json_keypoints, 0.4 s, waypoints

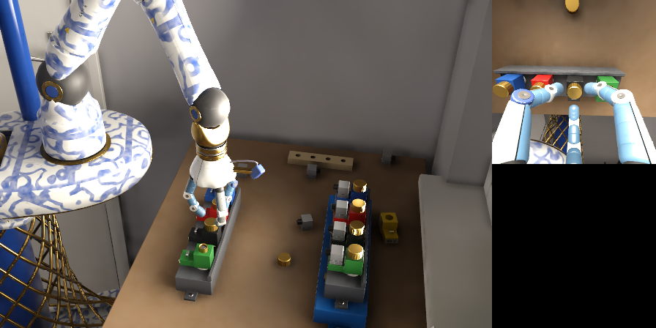R 360 -241 945, 1 1 -100, -73 -68 -1, 39, tips 0 -28 147, 24 14 147, -24 14 147. Base. Camera 301 -1218 1758, 10 81 -58, 99 -13 0
{"arm": {"points": [359.2, -242.0, 1064.9, 381.7, -220.6, 945.3, 338.4, -260.8, 944.6], "thumb": [0.0, -27.6, 146.8], "index": [23.6, 13.7, 147.0], "middle": [-23.9, 13.8, 147.0]}, "base": [0.0, 0.0, 0.000]}

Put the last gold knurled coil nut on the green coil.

{"arm": {"points": [394.5, -252.1, 1057.5, 399.3, -222.2, 937.6, 391.2, -281.1, 937.4], "index": [24.0, 13.8, 147.1], "middle": [-24.1, 13.8, 147.0]}, "base": [-0.1, 0.1, 0.000]}
